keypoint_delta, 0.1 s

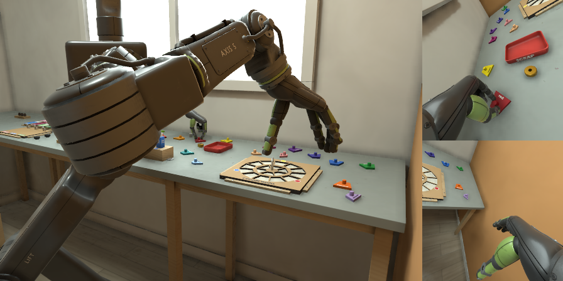R 160 149 572, 1 100 1, 97 -1 25, 96, tips 15 -12 123, 21 106 124, 4 106 125, -13 107 122, -28 104 102. L -63 349 1540, 0 100 -1, -100 0 8, 5, tips 15 -33 125, 15 -62 126, 6 -43 75, -10 -40 67, -22 -39 60. Base. Camera 372, 0 23 97, 100 0 0

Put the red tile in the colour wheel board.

R500500500500500499500500499t500500500 L500501500505500499495500500t500495500i500505500m500500500r500500499l500500500
